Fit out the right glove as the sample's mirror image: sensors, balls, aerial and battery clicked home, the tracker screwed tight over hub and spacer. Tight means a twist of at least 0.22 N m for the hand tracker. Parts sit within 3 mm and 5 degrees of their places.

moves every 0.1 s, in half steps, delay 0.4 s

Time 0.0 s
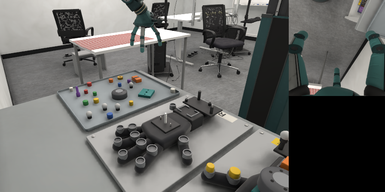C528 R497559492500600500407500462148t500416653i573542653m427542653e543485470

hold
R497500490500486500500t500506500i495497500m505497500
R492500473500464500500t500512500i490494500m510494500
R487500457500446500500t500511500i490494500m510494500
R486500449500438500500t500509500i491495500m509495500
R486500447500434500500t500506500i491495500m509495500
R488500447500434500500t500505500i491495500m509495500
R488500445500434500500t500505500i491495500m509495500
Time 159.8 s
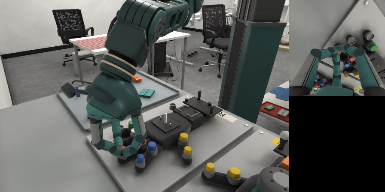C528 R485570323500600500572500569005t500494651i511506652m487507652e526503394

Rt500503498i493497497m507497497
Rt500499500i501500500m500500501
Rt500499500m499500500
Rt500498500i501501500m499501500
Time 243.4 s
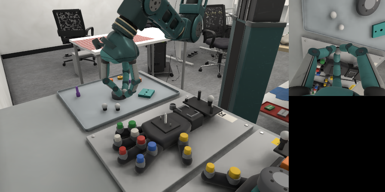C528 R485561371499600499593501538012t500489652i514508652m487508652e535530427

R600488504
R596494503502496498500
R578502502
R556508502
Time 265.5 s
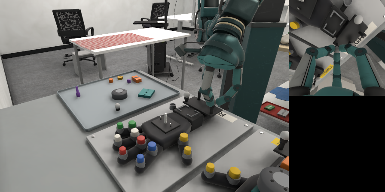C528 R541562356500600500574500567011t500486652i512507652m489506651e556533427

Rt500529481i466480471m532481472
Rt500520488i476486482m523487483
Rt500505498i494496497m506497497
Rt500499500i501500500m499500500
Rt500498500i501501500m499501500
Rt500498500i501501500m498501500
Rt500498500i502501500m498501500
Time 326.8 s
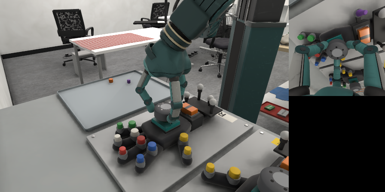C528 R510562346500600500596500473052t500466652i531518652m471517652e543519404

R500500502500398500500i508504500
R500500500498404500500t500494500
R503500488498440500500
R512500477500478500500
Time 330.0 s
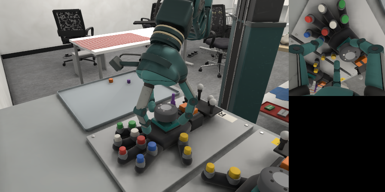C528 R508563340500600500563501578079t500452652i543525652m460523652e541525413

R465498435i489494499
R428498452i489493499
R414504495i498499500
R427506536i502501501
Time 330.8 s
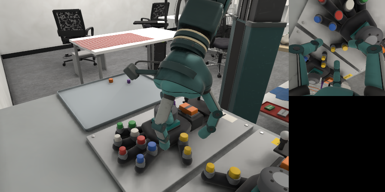C528 R513563328500600500564500577072t500452652i534520651m460523652e542519404

R575504496
R561504461i497498500
R527500438i495497499
R491500429i491495499
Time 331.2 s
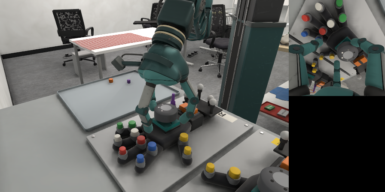C528 R509563341500600499563501578080t500452652i544525653m460523652e542526414

R450498442i489494499
R422500468i494496500
R421504512
R436504547i504502501
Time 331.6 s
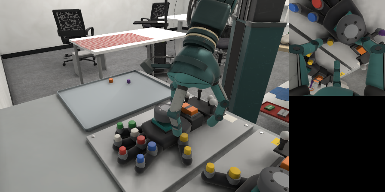C528 R522564338500600500563500577084t500452652i549528653m460523652e547525411

R476504572i506504501
R516504575i509505501
R554508558i511506502
R576508534i505503501
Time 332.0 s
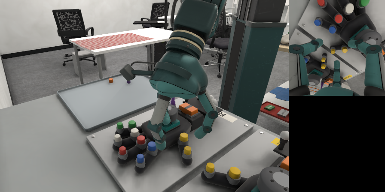C528 R511563328500600500564500577072t500452652i534519651m460523652e541519404

R553502510
R520502502i497498500
Ri496498500
hold
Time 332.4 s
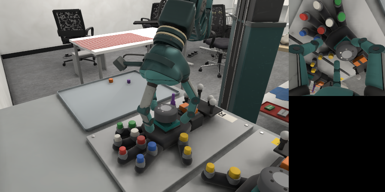C528 R510563342500600500563500578081t500452652i545526653m460523652e542526415

Ri495497499
hold
R500498504t500505500i500500499m504498501
R499498512i501501500
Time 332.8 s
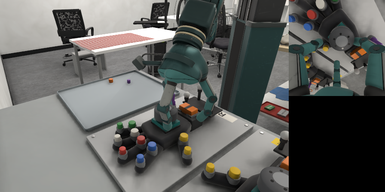C528 R518564343500600500564500577080t500452652i545526653m460523652e546528417

R485500517t500505500m504498500
R461502515t500505500m504497500
R457500509500496500500t500505500m505497500
R476498504500490500500t500505500
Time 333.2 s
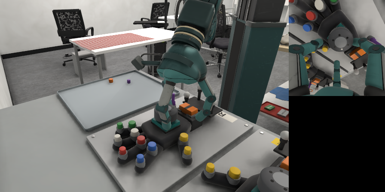C528 R517564343500600500564500577078t500453653i542524652m460523652e545528417

R494500500500488500500t500505500m504497500
Rt500505500m505497500
Rt500505500
Rt500505500m505497500
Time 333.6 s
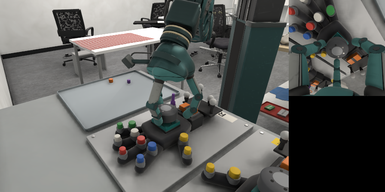C528 R511564346500600500563500578070t500460653i543525653m466520653e543528419

R500500502t500501500i499499500m501499500
Rt500507498i491495499m509495497
R500500502500508500500t500513495i482490496m517490493
R500500502500520500500t500517493i478488494m522487490
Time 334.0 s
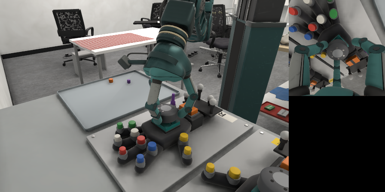C528 R510564346500600500559500581062t500466653i543525653m470517653e542528419

R500498502500528500500i485491496m520488491
R500498502500530500500t500519494i487493497m522487491
R500496504500532500500
R500496504500532500500
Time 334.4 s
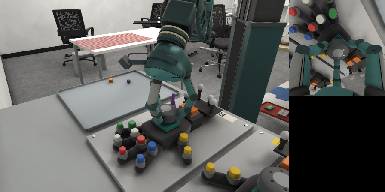C528 R511564346500600500562500579051t500468652i532519651m473516652e543528419

R500498504500546500500
R500498504502570500500
R502498504502588500500
R502498504500594500500
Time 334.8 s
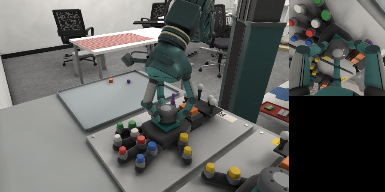C528 R511564346500600500578500563049t500468652i532518651m473515652e544528417

R502498504500594500500
R504498504502594500500t500519493i487492496m521487490
R504496506502576500500i486491495m519487490
R505496508502540500500i485491495m518488491
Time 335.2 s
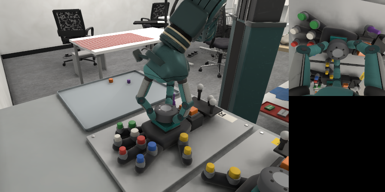C528 R510564346500600500597500525049t500468653i532518651m473515652e544525412

Ri485490494m517488491
Ri484489494m518488491
Ri484489494m518488491
Rt500509497i492495498m509494496
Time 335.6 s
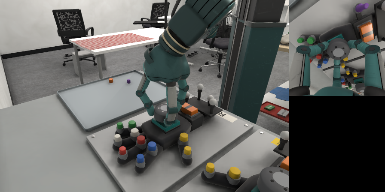C528 R510564345500600500593500464048t500469652i533519652m476514652e543518403

Rt500501500i500500501m500500501
Rt500499500i501500500m499500500
Rt500499500i501501500m499501500
R506498504t500500499i502501500m500500499
Rt500499499i503502500m500500499
Rt500495499i503502500m495503498
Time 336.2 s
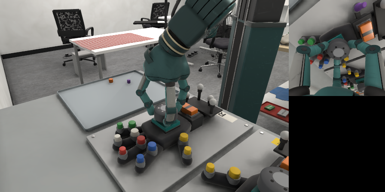C528 R509564346499600500592501460050t500469652i534520652m475515653e543518402

Ri502501500m494503498
Rt500496500i500500501m495503499
Rt500499500i498499500m498501500
Ri497498501m500500501
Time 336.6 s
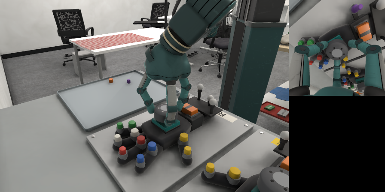C528 R510564346500600500591501459056t500465653i535520652m471517653e543517402

Ri497498500
hold
hold
Rt500497500i503502500m497502500
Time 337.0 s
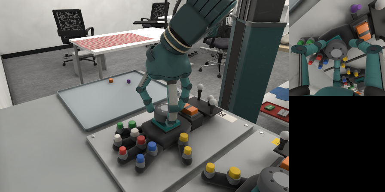C528 R511564346500600500591500459064t500461652i537521652m466520652e543517402

hold
hold
hold
hold
R500496500
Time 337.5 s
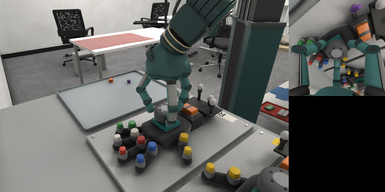C528 R511564346500600500591500459063t500460652i534520652m466520653e543517402

R500490500
R500484500
R500482500
hold
hold
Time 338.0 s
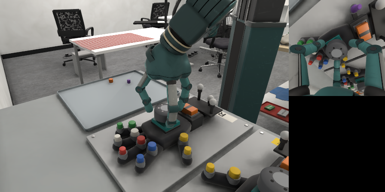C528 R510564346500600500591500459068t500458652i537521652m463521652e543517402

hold
R500496500498488500500t500494500i505503500m495503500
R500490500498474500500t500488500i510506500m490506500
R500484502500468500500t500485500i513507500m487507500
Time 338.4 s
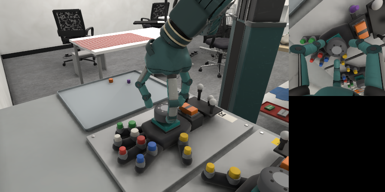C528 R510561346500600500591500459068t500458652i537521652m463521652e542517401

R500476502500470500500
R495460510500478500500
R488448523500488500500
R476448546500488500500
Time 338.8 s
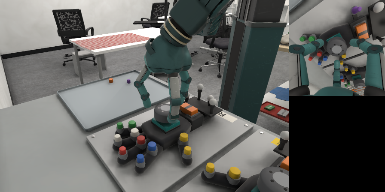C528 R510560346500600500594500467079t500452652i541524653m459524653e543518403

R466456570502486500500
R460464581502482500500
R457470585500480500500
R457476587500480500500
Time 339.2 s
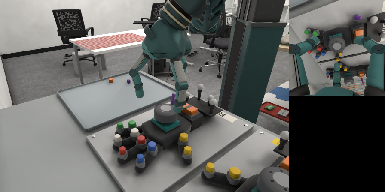C528 R509552349500600499599500483099t500442652i550529653m450529653e543520405

R457482587502480500500
R457490585502482500500
R460496581500484500500
R467506566500488500500
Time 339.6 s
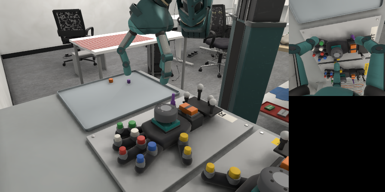C528 R501543365500600499600500496100t500442652i550529652m450529653e539525414

R476512546502492500500
R488508523
hold
R500500498
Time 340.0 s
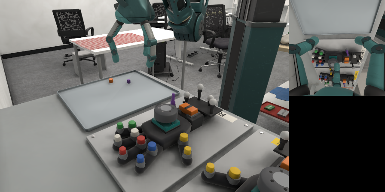C528 R492541383500600499599500510100t500442652i550529652m450529653e536529425

hold
hold
hold
hold
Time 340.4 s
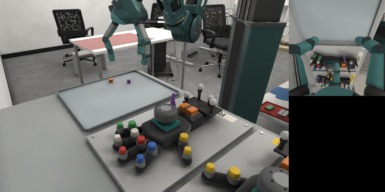C528 R489542390500600500599500514100t500442652i550529652m450529653e535531429

hold
hold
hold
hold
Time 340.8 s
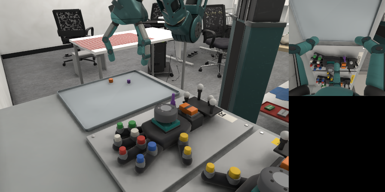C528 R489542389500600500599500514100t500442652i550529652m450529653e535531429

hold
hold
hold
hold
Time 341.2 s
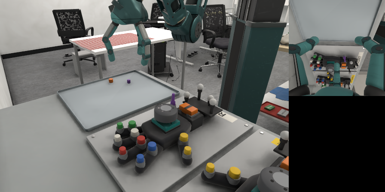C528 R489542389500600500599500514100t500442652i550529652m450529653e535531429

hold
hold
hold
hold
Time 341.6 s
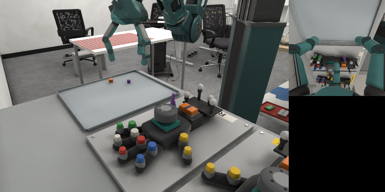C528 R489542389500600500599500514100t500442652i550529652m450529653e535531429

done
